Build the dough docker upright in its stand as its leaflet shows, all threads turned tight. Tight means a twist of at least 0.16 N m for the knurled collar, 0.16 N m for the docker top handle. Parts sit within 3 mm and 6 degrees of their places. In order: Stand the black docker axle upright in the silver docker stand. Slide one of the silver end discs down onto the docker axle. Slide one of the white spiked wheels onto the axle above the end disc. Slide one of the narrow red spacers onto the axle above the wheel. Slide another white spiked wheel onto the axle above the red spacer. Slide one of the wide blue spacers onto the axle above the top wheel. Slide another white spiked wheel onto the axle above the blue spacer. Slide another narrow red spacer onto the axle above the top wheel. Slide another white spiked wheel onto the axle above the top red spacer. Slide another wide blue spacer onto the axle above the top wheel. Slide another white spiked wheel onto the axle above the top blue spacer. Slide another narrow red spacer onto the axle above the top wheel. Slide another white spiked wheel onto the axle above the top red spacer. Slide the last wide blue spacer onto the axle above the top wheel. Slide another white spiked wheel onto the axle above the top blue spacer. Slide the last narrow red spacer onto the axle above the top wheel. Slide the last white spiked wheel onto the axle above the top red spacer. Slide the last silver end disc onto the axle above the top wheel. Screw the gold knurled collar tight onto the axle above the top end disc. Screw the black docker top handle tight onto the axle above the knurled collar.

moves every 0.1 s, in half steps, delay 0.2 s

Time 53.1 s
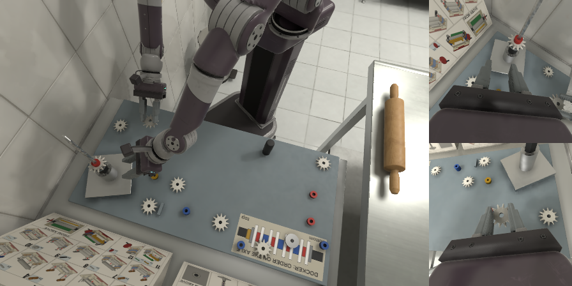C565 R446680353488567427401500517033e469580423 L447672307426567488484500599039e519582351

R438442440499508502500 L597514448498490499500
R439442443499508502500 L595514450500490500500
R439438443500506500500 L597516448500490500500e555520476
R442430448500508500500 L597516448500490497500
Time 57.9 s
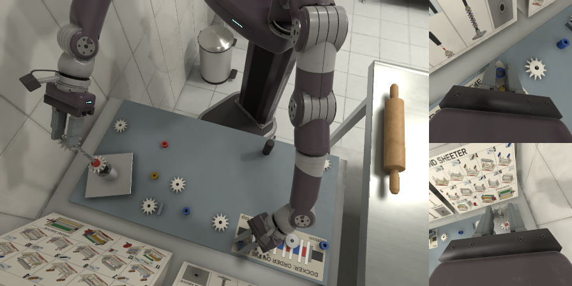C565 R416634315469567432409500542033e464565409 L523704260433567468457500590023e561618330

hold
hold
R500496506
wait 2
R500498506
hold
R500504506
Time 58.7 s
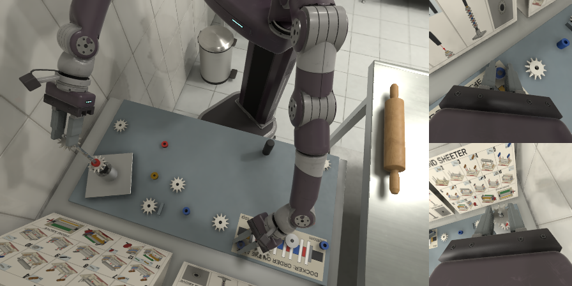C565 R416634315469567432409500542033e464565409 L523704260433567468457500590023e561618330

R500534506
R502568504
R500586503
R500594503
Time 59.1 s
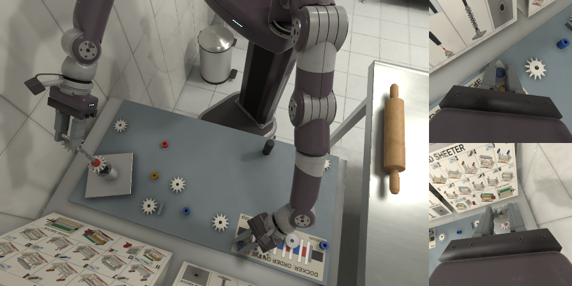C565 R416642315469567433409500542033e463570408 L523704260433567468457500590023e561618330

R500592506
R500584506
R502566504e495562496
R502550504497500500534e497550497
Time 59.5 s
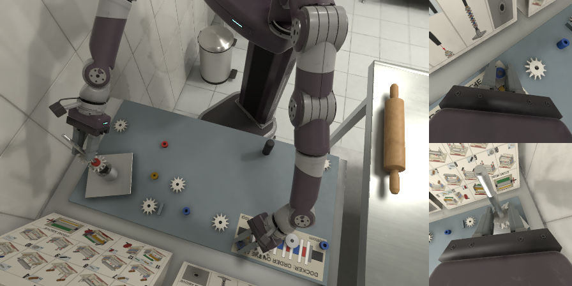C565 R416662315469567433409500542033e462586406 L523704260433567468457500590023e561618330

R502526504e500530500
Re499510502
hold
R502496507500498500500 L500496503
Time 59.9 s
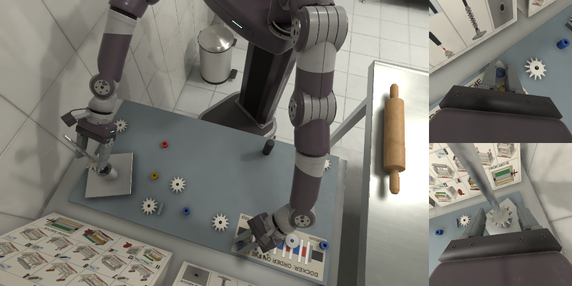C565 R416669315469567432409500542067e462593406 L523704260433567468457500590023e561618330

R507494516 L500484503
R513492532500500500500 L499472504
R516488540 L499466504
R518488541500500500472 L498464506
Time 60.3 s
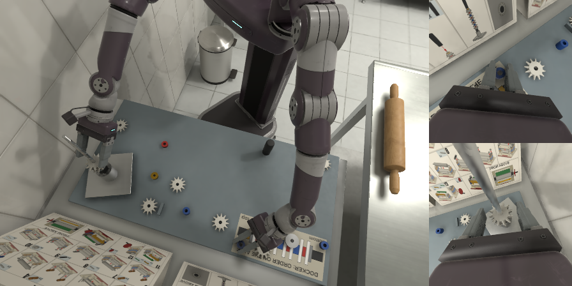C565 R417669317469567432409500541067e463592408 L523702260433567468457500590023e561615330

R528488550500496500500 L483450514500502500500
R541492563500492500500 L462434526502504501500
R555512552501482498500 L443430536502508501500
R570540528501472498500 L430436545500508500500
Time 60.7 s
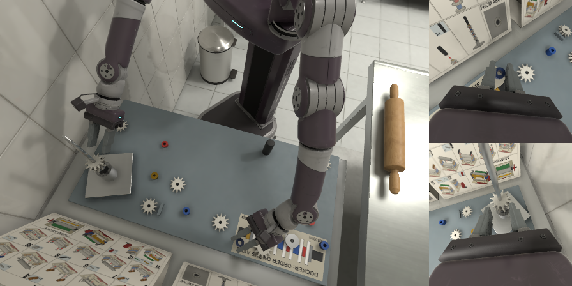C565 R423667328471566431408500539039e469590419 L519691263433567468457500591023e558603330

R579554525500472500500 L423442547500508500500
R585552538500476500500 L421442546502510501500
R589544549498480499500e529502530 L422440549502510501500
R587540555498482499500 L425440552500510500500
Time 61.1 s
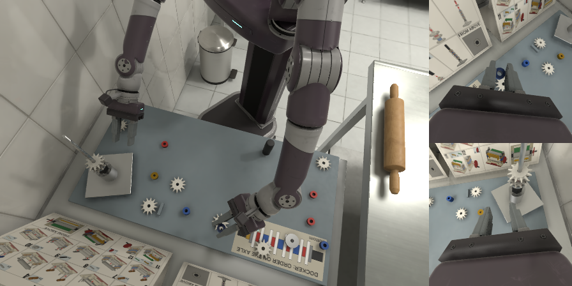C565 R440677335485567427402499520039e476598428 L503678272431567472463500593023e550587334

R578542556500486500500 L423440550500510500500
R569546551501488498500 L422442549502510501500e462458533
R547544534 L423442547502510501500
R521540515500496500500 L423442547500508500500
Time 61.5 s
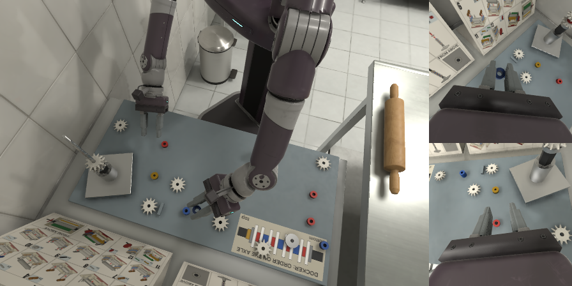C565 R458686346493567426400500509039e482598434 L486666283430567477469500595023e541576341

R508528506 L420442548500508500500
R502514507 L422442549502510501500
L423440550502510501500
L423440550500510500500
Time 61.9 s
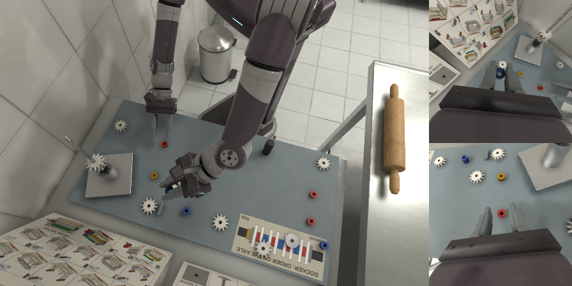C565 R460693348494567426400500508039e482602433 L469654293428567481475500597023e533566348

L425440549500508500500
R502498501 L425442549502508501500
L425442549500510500500
L426440547499510502500
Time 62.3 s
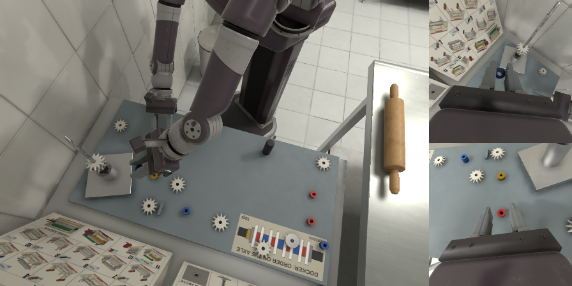C565 R460693348494567426400500508039e482602433 L452641303427567486481500598023e526557354

L426442547499508502500
L425442549502508501500
L427448543502508501500
L432456534500506500500
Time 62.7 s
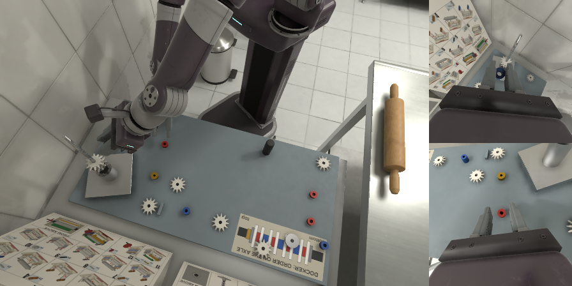C565 R460693348494567426400500508039e482602433 L435629314427567491487500599023e518550360

L442472522
L455486509
L475494502
hold
